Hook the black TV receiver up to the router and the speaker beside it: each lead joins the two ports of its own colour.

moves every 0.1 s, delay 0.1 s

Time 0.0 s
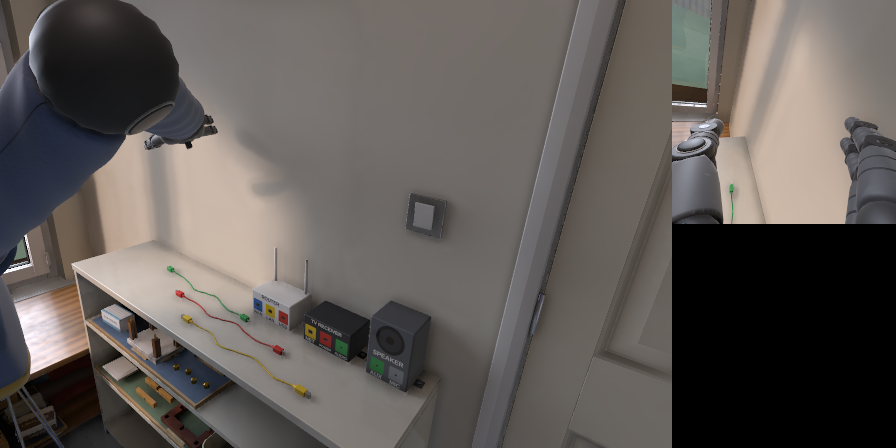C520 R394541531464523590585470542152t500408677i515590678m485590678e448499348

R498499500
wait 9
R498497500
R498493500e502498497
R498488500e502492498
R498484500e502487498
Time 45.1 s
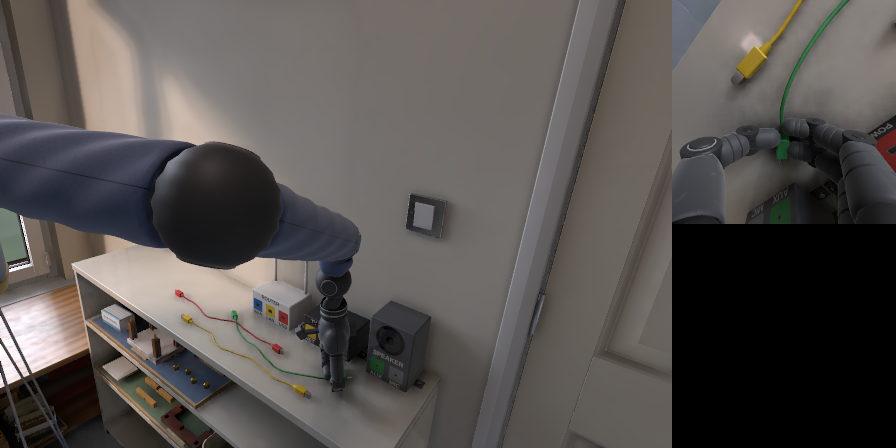C520 R511664432507600500487501599003t500484658i515507659m485514659e474528340

R499481499500498500500
R500473494502493500500
R501472488503487500500
R504480483504481500500t500518488i500486491m500484492e488495473
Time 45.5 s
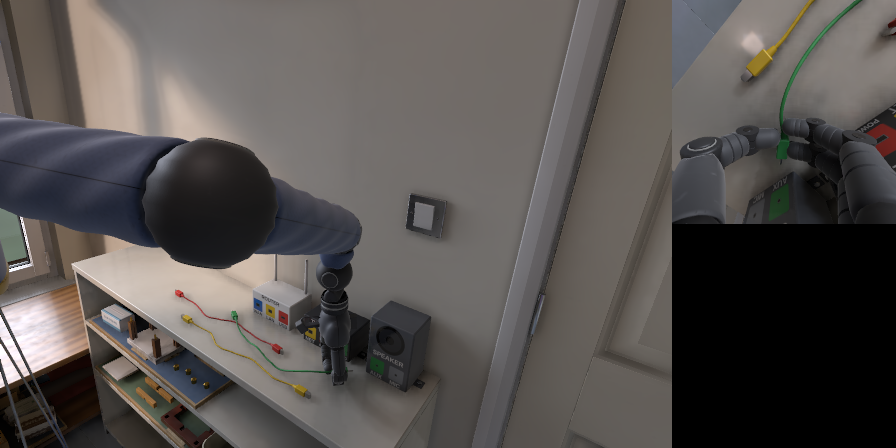C520 R511657431507600502483500598003t500484659i515507659m485514659e472527336

R506492481504477501500t500521486i500484490m500483491
R509498484504475502500t500523485i500482489m500481490
R512500488504475502500t500524483i500481488m500480489
R516499493504475503500
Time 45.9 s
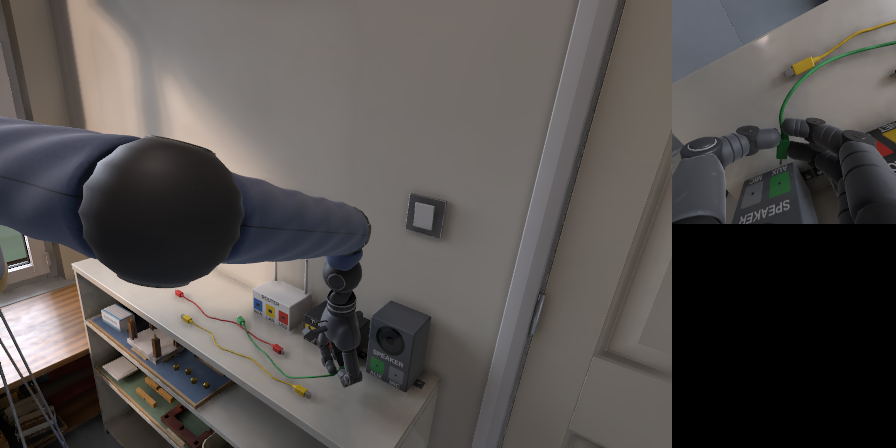C520 R514653424504600509452494588003t500484659i515507659m485514659e467526326

R517499496504475504500
R518500501503478504500
R518502504503481503500
R514504507502488502500e510497523
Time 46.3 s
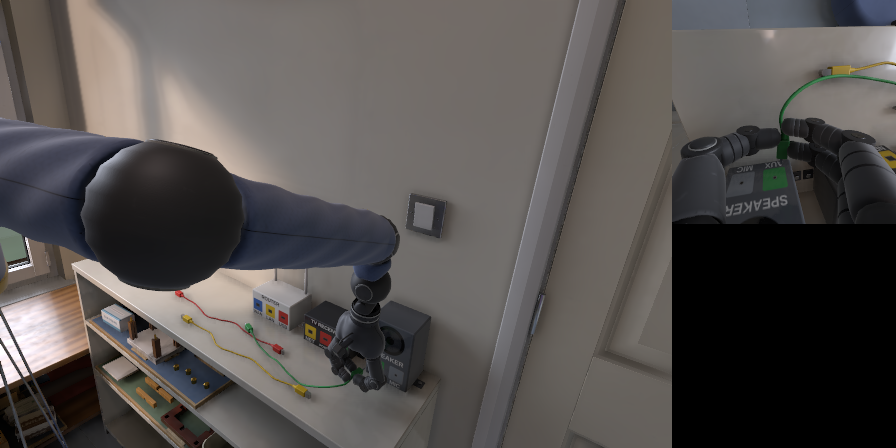C520 R521653422494599515425486565003t500485659i515506659m485514660e468526327

R510506508500494500500e509499522
R505503506t500523484i500482489m500480489e507501513
Rt500520487i500485491m500483491
Rt500518489i500487493m500485493
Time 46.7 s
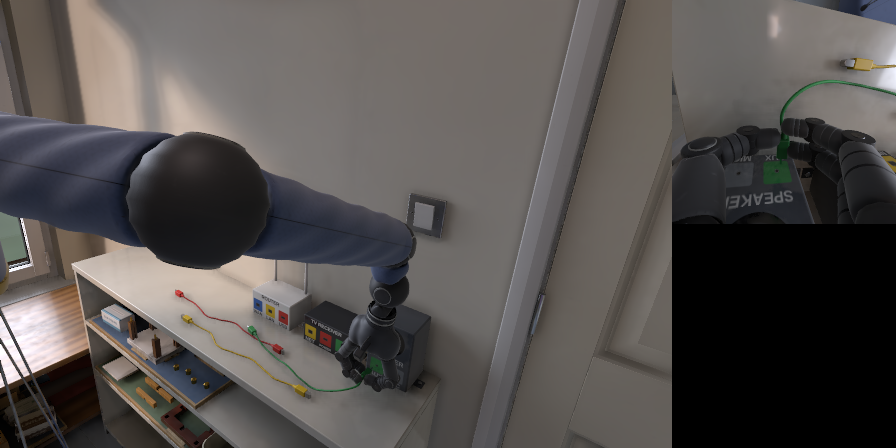C520 R526656425490598515418483555003t500485659i515506659m485514660e471525335

hold
Ri500486492
hold
R501498501501500500500
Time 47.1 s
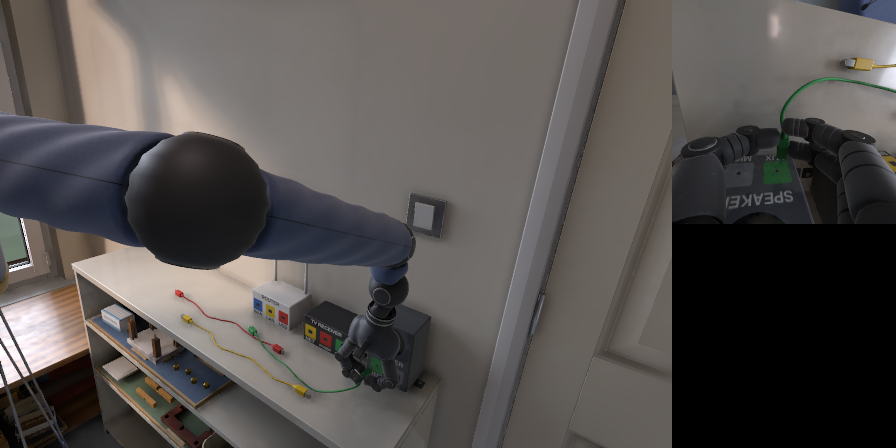C520 R526656425490598515418484555003t500484659i515506660m485514660e471525334

R502498502
R503498501501500499500
R503498502
R502498503
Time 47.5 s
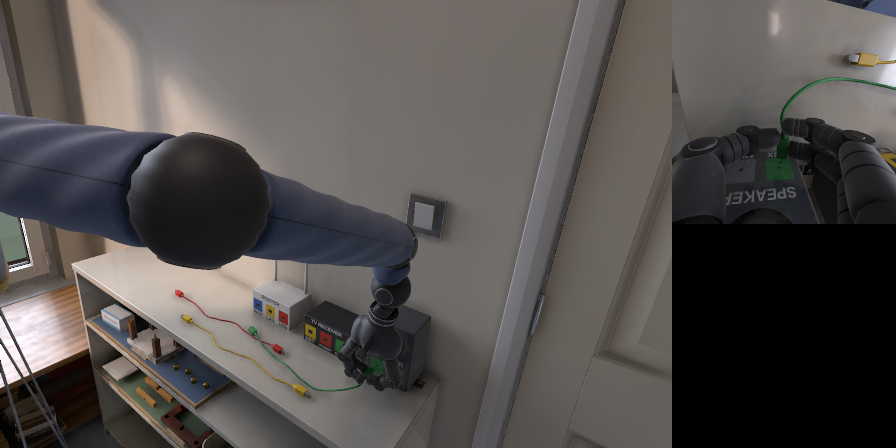C520 R528656425491598516418483555003t500484659i515506660m485514660e471525335

R501498505
R502498505
R502498505
R502498505
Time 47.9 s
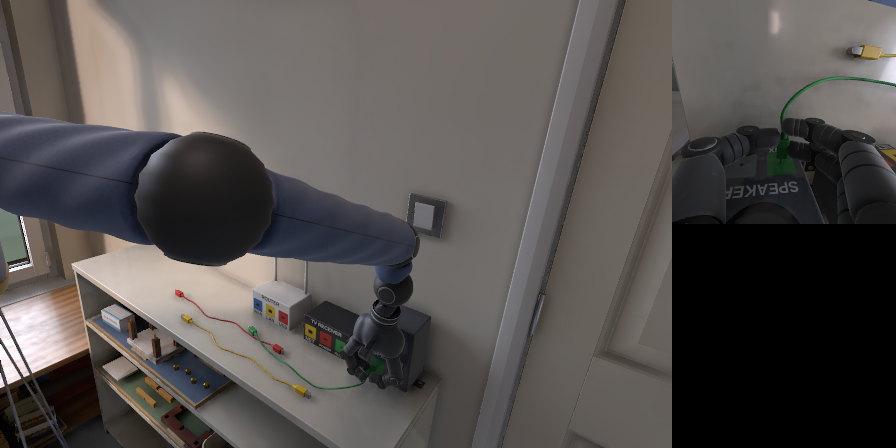C520 R529656427491598516418483555003t500484659i515506660m485514660e472525336

R502498505t500520486i500484490m500482490
R502497505t500523484i500482489m500480489
R503497505t500524482i500481487m500479487
R503497506
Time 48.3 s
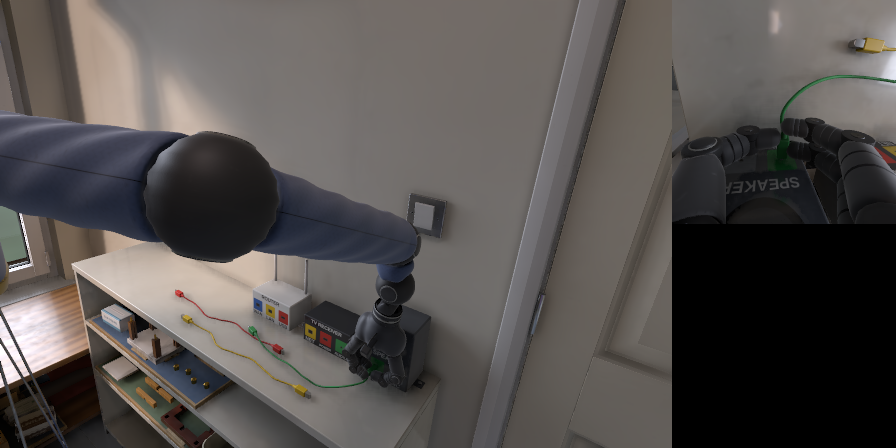C520 R530656429491598516418483555003t500484659i515506659m485514660e473526339

R503497507i500481488
R504497507
R504497507
R505497509
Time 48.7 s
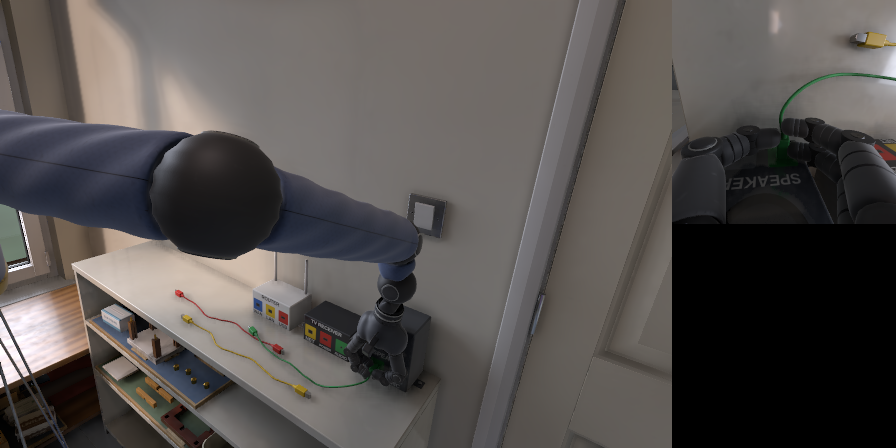C520 R531656430491598516418483555003t500485659i515506659m485514660e474526340

R507497511
R499499500500500500500
R499498500
hold
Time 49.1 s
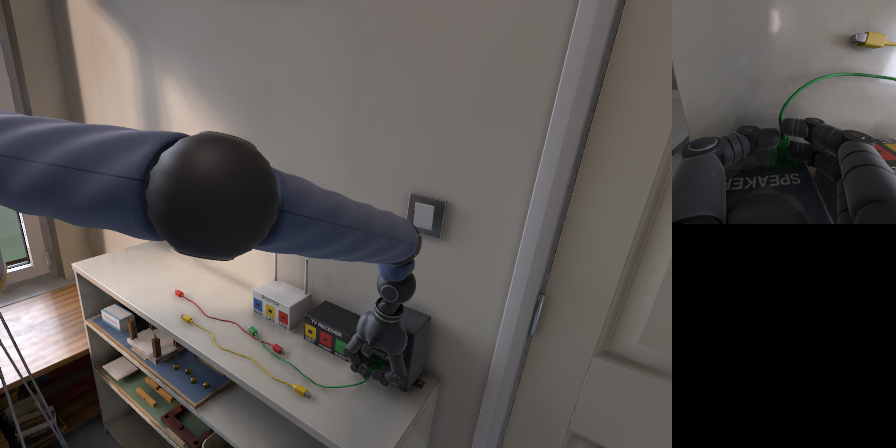C520 R531657430491598516418483555002t500485659i515506659m485514660e474526340

hold
hold
hold
R500496501501500500500
R499496500i500482488m500479488
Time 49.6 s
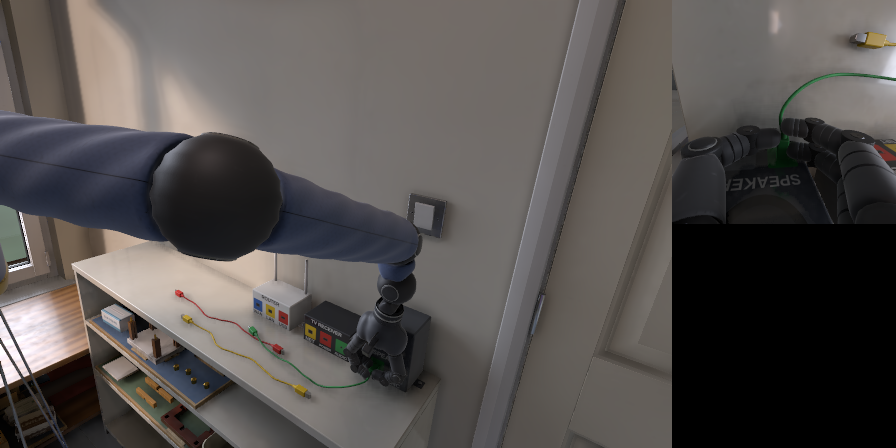C520 R531657430490598516418483555002t500484659i515506659m485514660e474526340

Rt500518487i500489492m500485491
R499497500t500506495i500502498m500496497
Rt500497500i500512501m500504500
Rt500495500i500512501m500505500
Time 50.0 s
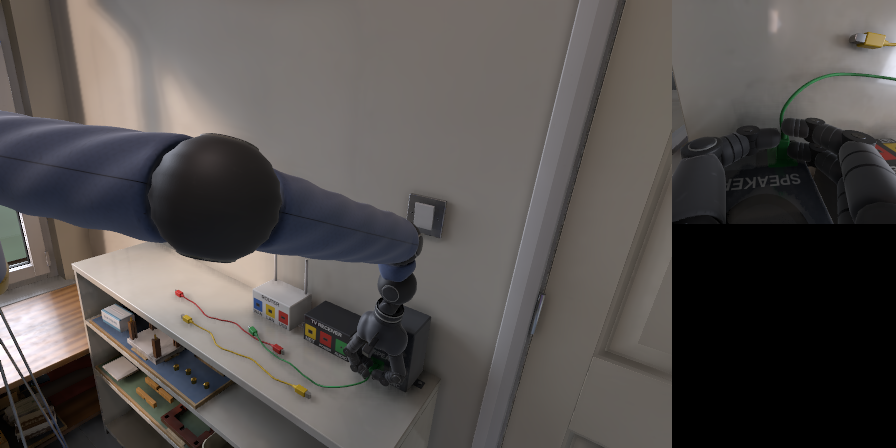C520 R531656430490598517418483555004t500484659i515507659m485514660e473526339

Ri500511502
Rt500497500i500505501
Rt500499500i500501500
Ri500499500m500499500
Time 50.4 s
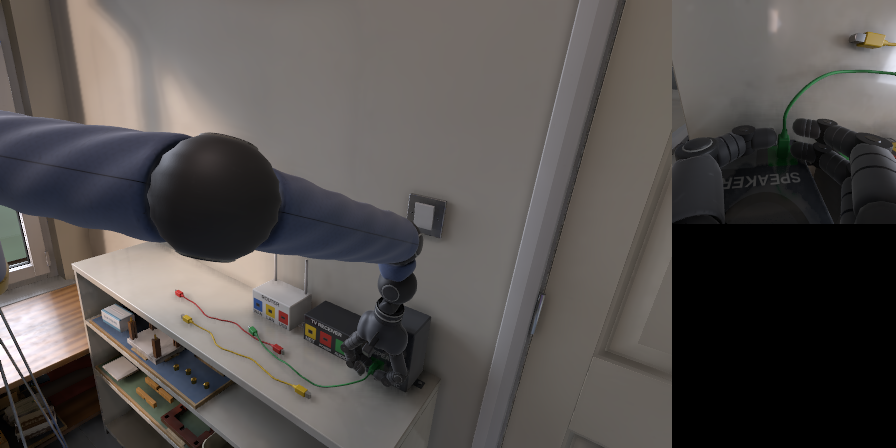C520 R531656430490598517418483555017t500479659i515520660m485519660e473526339

Rt500501500m500499500
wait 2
R496489498500499499500
R491479497499498498500
R479473501497493495500
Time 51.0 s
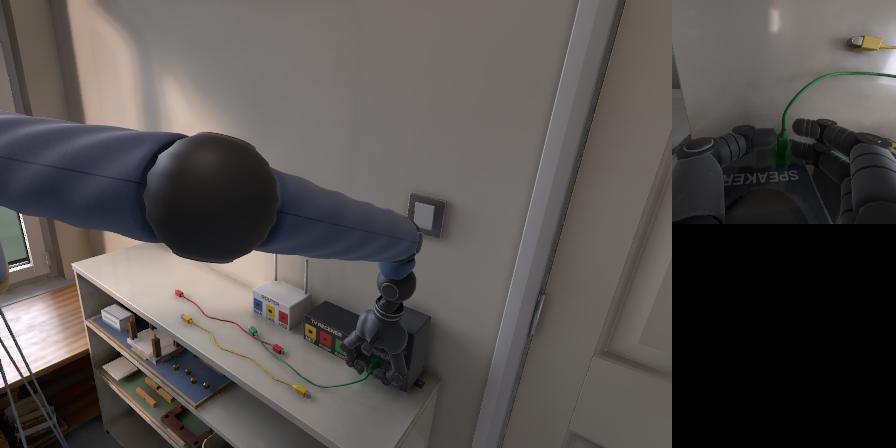C520 R530654429491598516418484554016t500480659i515519660m485518660e473526338

R467474508495486491500t500496500i500504500m500504500
R458480514494481488500t500493500i500507500m500507500
R453486517494479486500e500492501
R452489519495478485500
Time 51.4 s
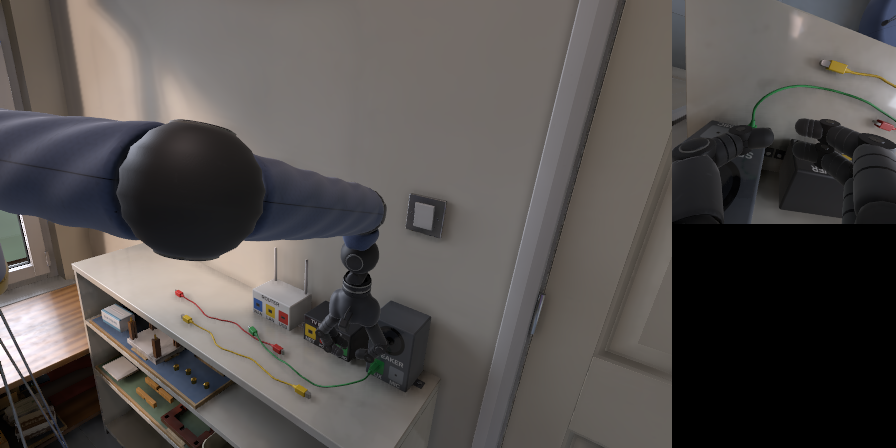C520 R517644433503600509407500536025t500475659i515523660m485523660e471523333

R451490520496477485500
R449493521498476487500
R449494523499475490500e502498506
R449498525499475494500e504497511
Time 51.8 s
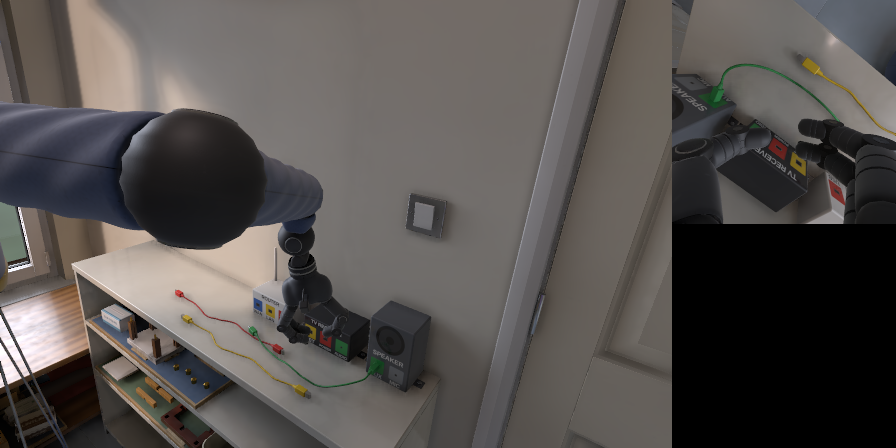C520 R496641443522597508402522501029t500473659i515526660m485525660e471521334

R450501528499474497500e506500516
R451505530498473501500e509498526
R452508531496474504500
R453511532495475506500
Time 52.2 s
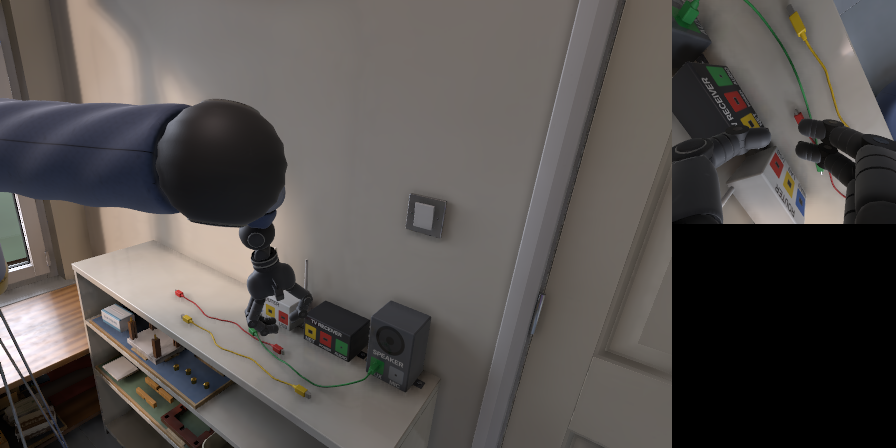C520 R476643455521597514410524463029t500473659i515526660m485525660e475519343

R456513532494476506500
R464519526495480505500
R473525519496485504500e507507537
R485524510498491502500
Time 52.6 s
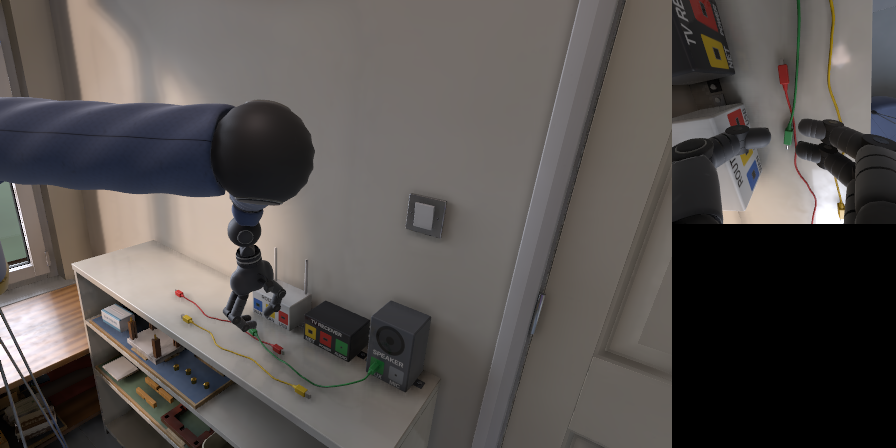C520 R459650468509599510426514435029t500473659i515526660m485525660e480520363

R494518503
R498510499
hold
R499499500
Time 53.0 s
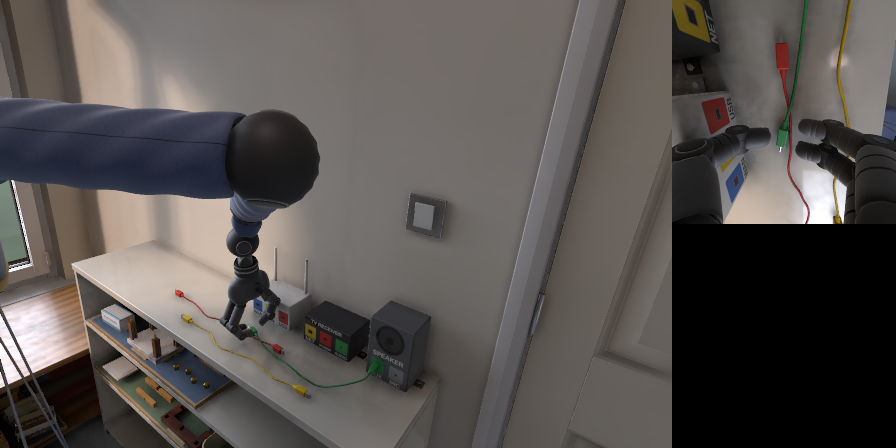C520 R457657470508599510429512430029t500473659i515526660m485525660e482522371

hold
hold
hold
R499503500t500503499i500499499m500499499
R500508501500499501500t500507498i500496498m500496498
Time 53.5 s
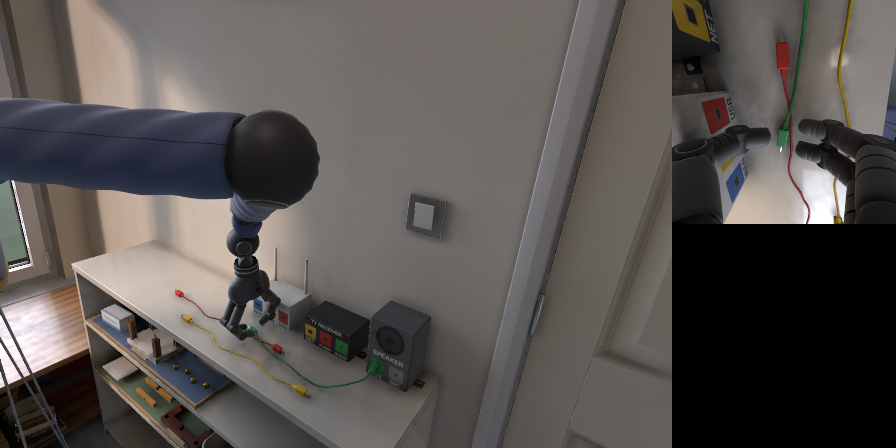C520 R457658470508599510429512430029t500473659i515526660m485525660e482523370

R500510501t500511496i500492497m500492497
R500509501t500512494i500490496m500490496
R499504500t500509496i500492497m500492497
Rt500492505i500504503m500504503
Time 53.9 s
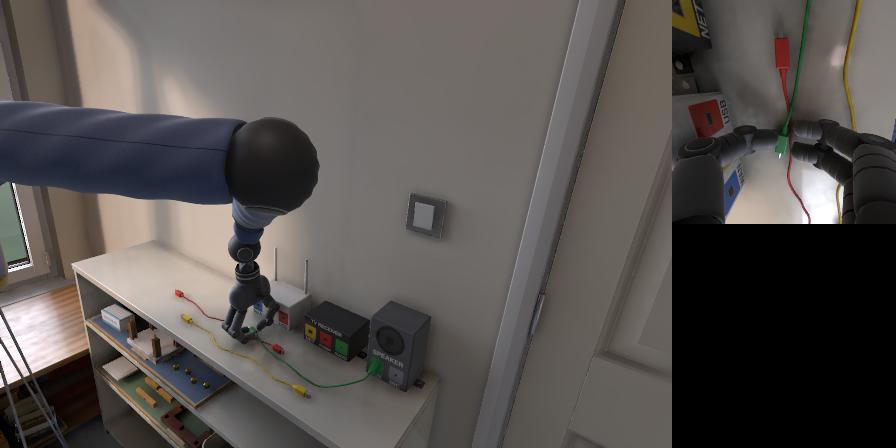C520 R457662470507599510430512430011t500484654i515518657m485518657e482525371

Rt500491506i500504504m500504504
Rt500489506m500504503
R499501500t500492506
Rt500502503i500495500m500495500
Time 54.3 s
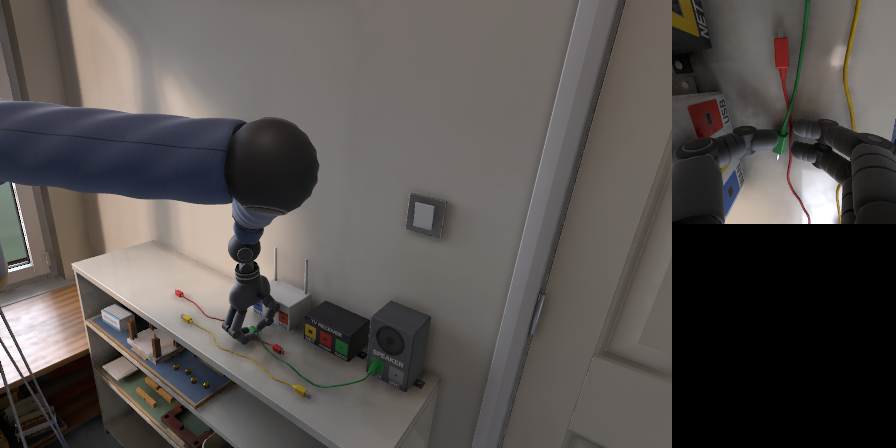C520 R457661470507599510430512430016t500481656i515520660m485519660e482525371

hold
Rt500498502i500495500m500495500
Ri500495500m500495500
Ri500495500m500495500
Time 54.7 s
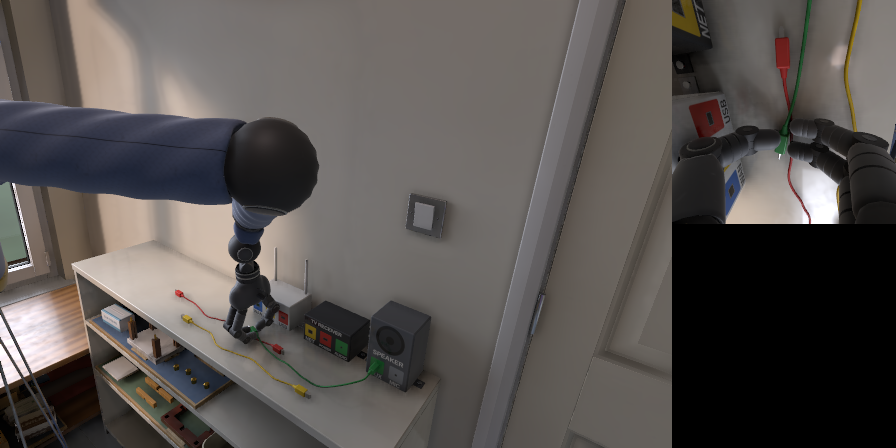C520 R457661470507599510430512430008t500484655i515515660m485515660e482525371

Ri500495500m500495500
Ri500495500m500495500
Rt500501502i500498499m500497499
Ri500499499
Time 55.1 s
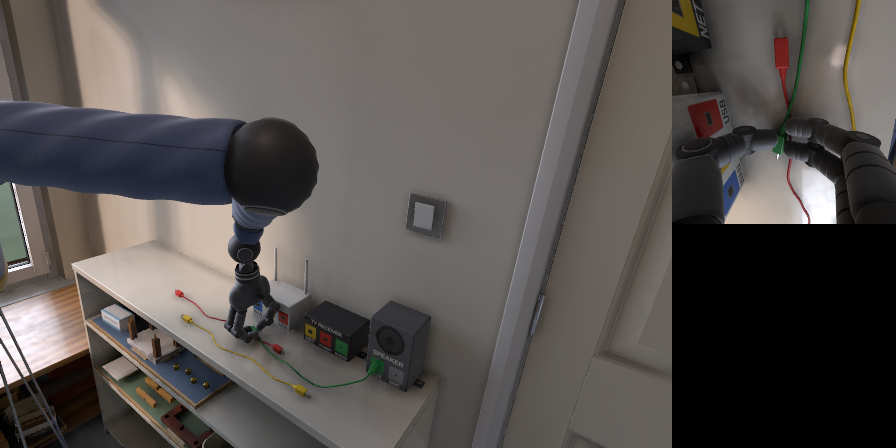C520 R457661470507599510430512430006t500481656i515509660m485510660e482525371

Rt500502501m500497498
Ri500498499
Rt500502502
hold
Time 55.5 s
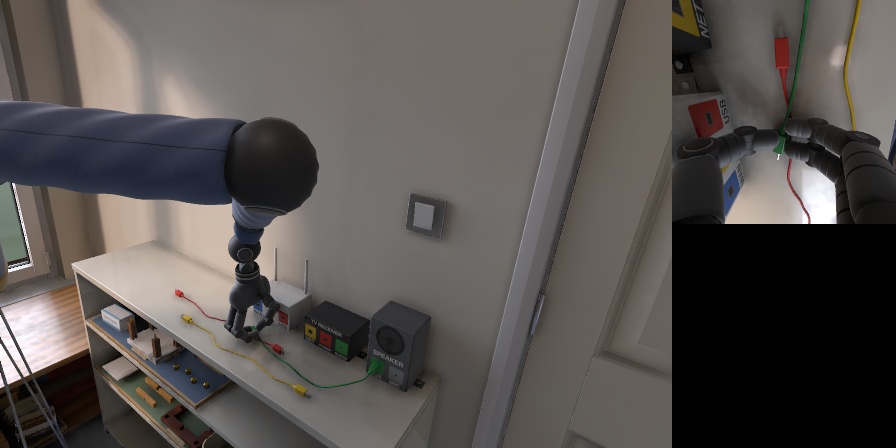C520 R457661470507599510430512430005t500483655i515510660m485511661e482525371

Rt500502501i500497498m500494497
hold
Rt500501501i500497499
R499501500t500501502i500497500m500496499
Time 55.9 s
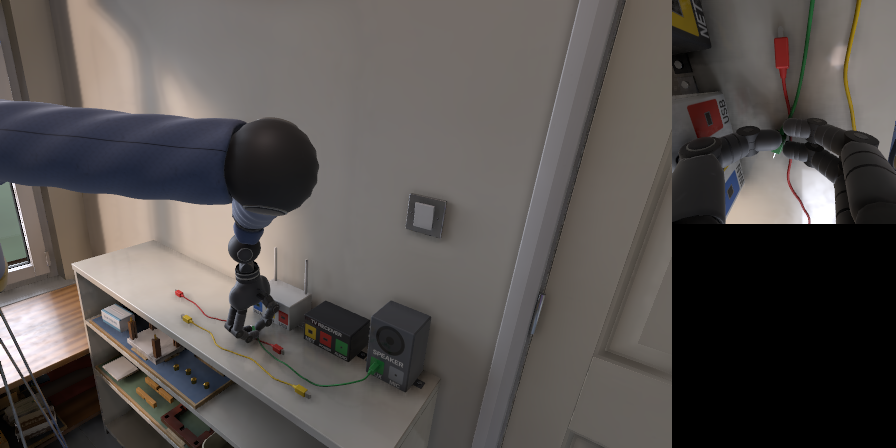C520 R457662470507599510430512430000t500486655i515507658m485509660e482525371

Rt500501502m500496499
Rt500502501i500497499m500495498
Rt500502501i500497499m500494498
Rt500502501i500497499
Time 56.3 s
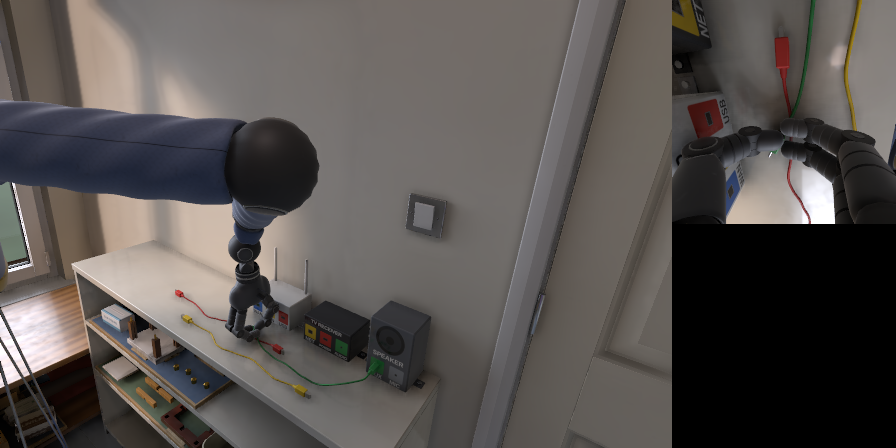C520 R457661470507599510430512430000t500488654i515505658m485507660e482525371

R499500500t500500502i500500499m500496498
R499499499t500493503i500509501m500507500
R498497499t500485505i500518502m500517501
R498496499t500484504i500520502m500520501
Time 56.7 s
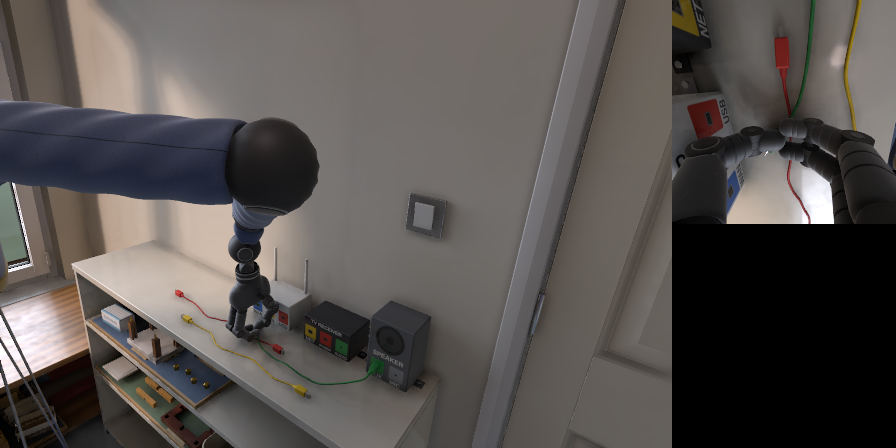C520 R457661470507599510430512430000t500489654i515505658m485506659e482525371

R498495499500503500500t500486503m500514501
R499493500499510501500t500490502
R500492501498515503500t500492501
R501491502498518504500t500495501
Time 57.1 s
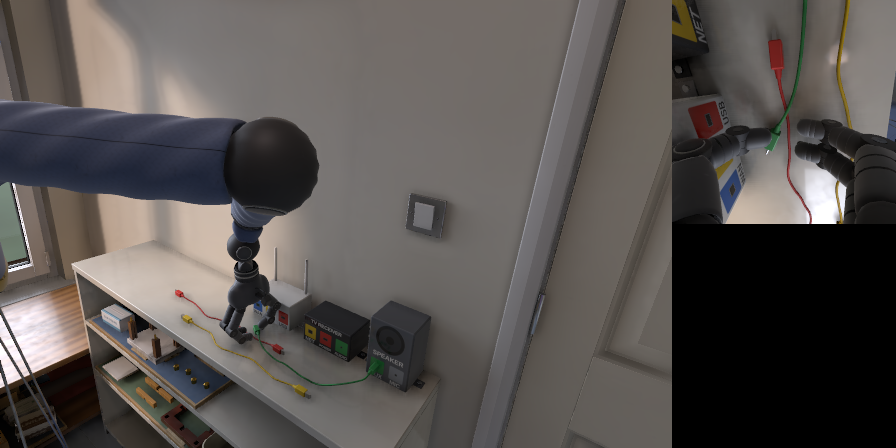C520 R456660469507599509425511434029t500473659i515525660m485525660e482524370

R501493502498519504500e501497506
R501495502497519504500t500499501
R501497502498515503500t500502500
Rt500504499
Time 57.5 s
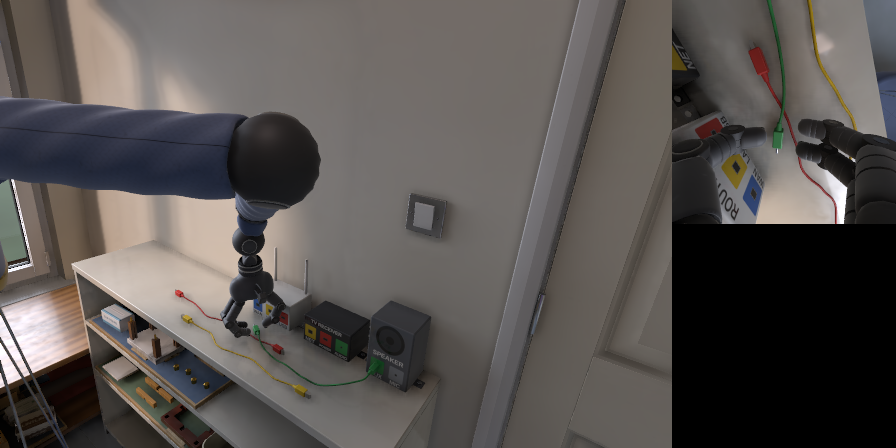C520 R457658470503600506410505457034t500468660i515525660m485525660e482523373

R499499500t500504499
hold
hold
R500503502501505501500
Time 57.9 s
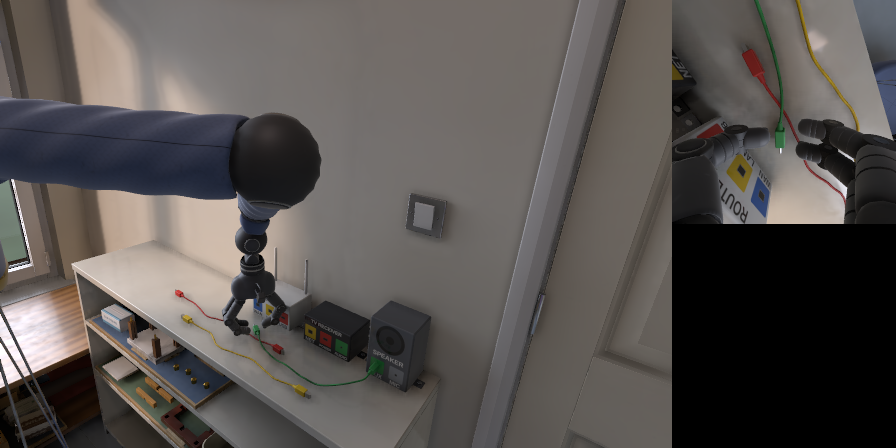C520 R457658470502600505407504462030t500472659i515525660m485525660e482523373

R501508505502508503500t500505497i500495498m500495498
R501510504502506502500t500503500i500497500m500497500
R500509502t500504498i500496499m500496499
R499505500t500511495i500491496m500491496
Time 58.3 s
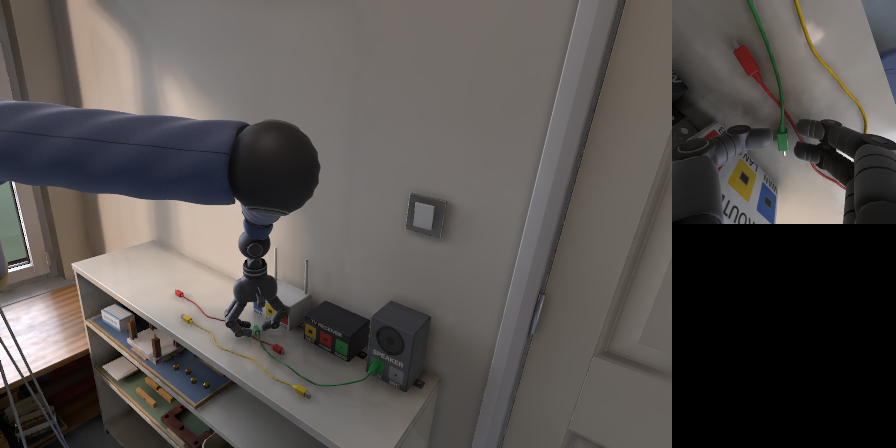C520 R458661471500600507405502470024t500476657i515522659m485523659e482526372

Rt500516492i500487494m500486494
Rt500511495i500490496m500490496
Rt500493505i500505504m500504503
Rt500494504i500507505m500502502
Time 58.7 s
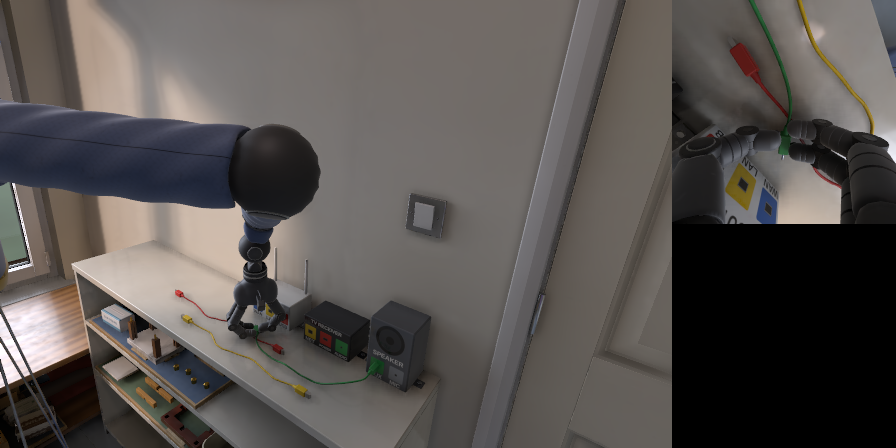C520 R458662471500600507405502470006t500485654i515511654m485517657e482527372

Rt500497502i500505503m500500501
Rt500504499i500498500m500496500
Rt500504501i500498501m500499501
Rt500500502i500497502
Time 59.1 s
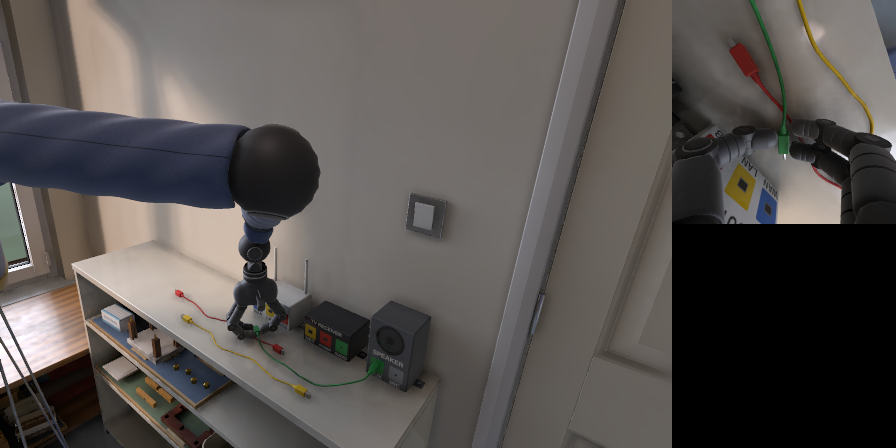C520 R458663471500600507405502470012t500482657i515517658m485517659e482527372

Ri500497501m500502501
Ri500496501
Ri500495500
Ri500495500
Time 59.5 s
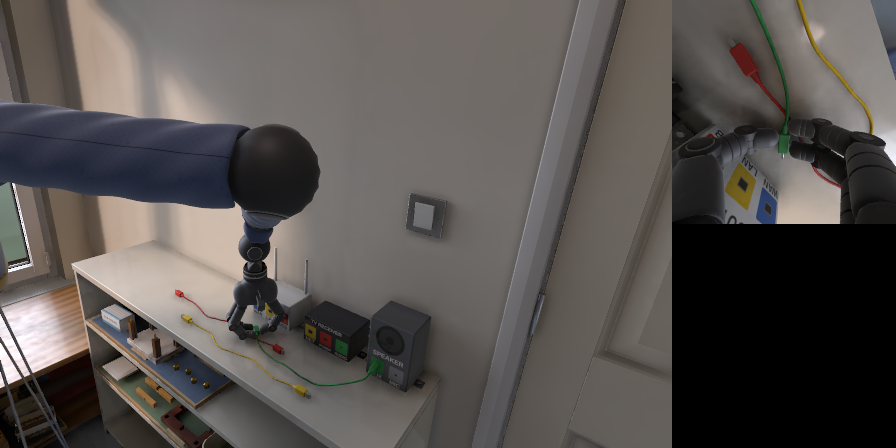C520 R458663471500600507405502470011t500482659i515513660m485518660e482527372

Ri500495500
Ri500498500
Rt500510495i500493496m500493497
Rt500519489i500487491m500485493
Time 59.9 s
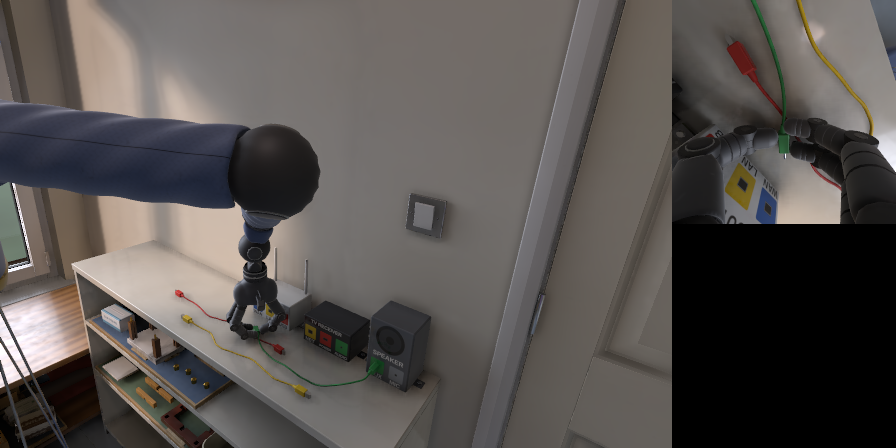C520 R458662471500600507405502470009t500481659i515509660m485518660e482527372

Rt500524484i500481487m500480489
hold
Rt500523484i500480487
hold
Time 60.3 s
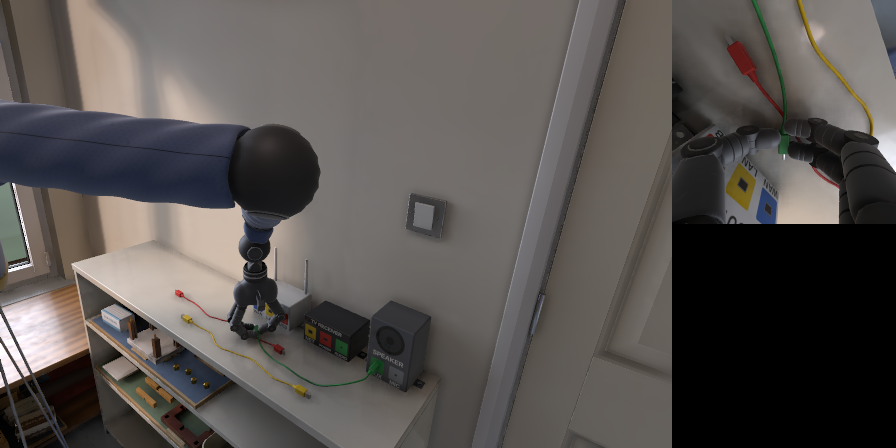C520 R458663471500600507405502470005t500485658i515509660m485515659e482527372

Rt500523484m500481490
hold
hold
hold
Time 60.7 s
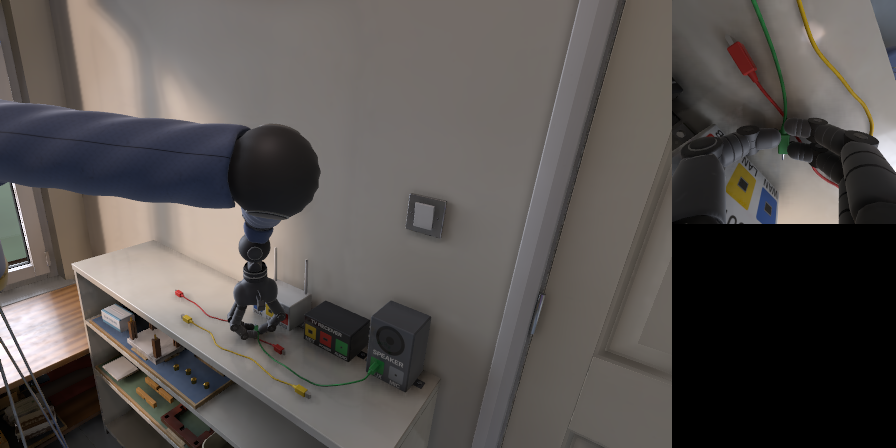C520 R458662471500600507405502470005t500485658i515509661m485515659e482527372

hold
hold
hold
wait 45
R496491497500498500500
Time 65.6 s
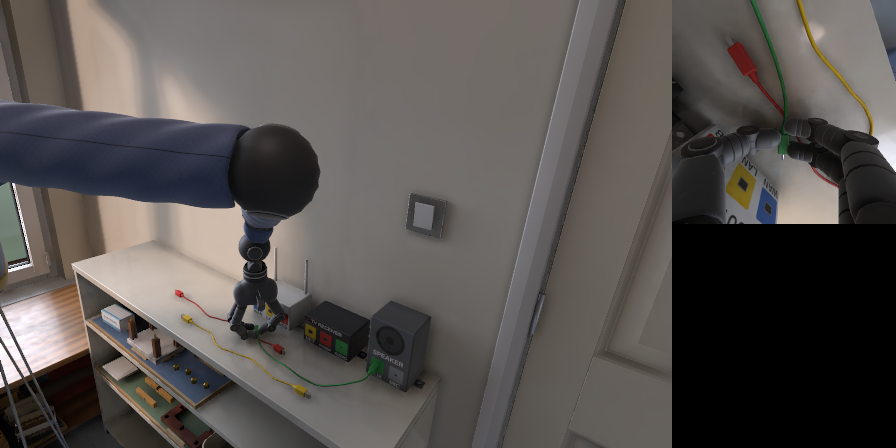C520 R458662471500600507405502470005t500485658i515509661m485515659e482527372

R493484492500493500500
R489487486500484500500
R486494482500476499500
R485500482500474499500
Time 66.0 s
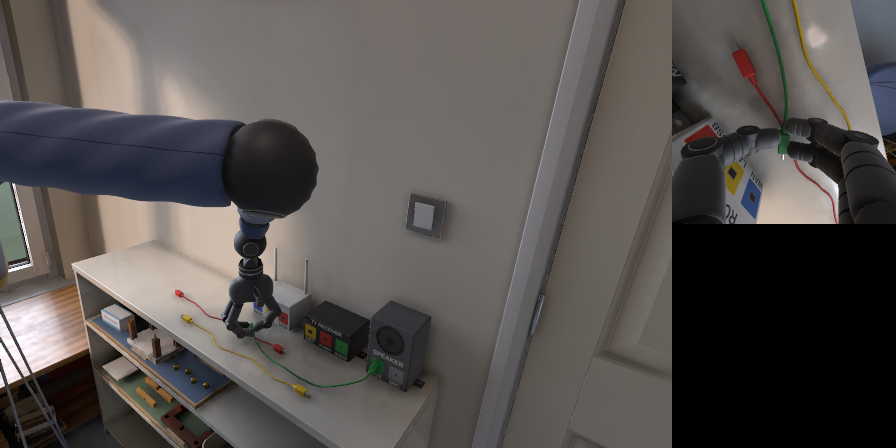C520 R455658467499600507411502455005t500485659i515509661m485515659e481525368

R487503484500476499500e499499490
R492508490500485500500
R496510496499494500500
R498507499
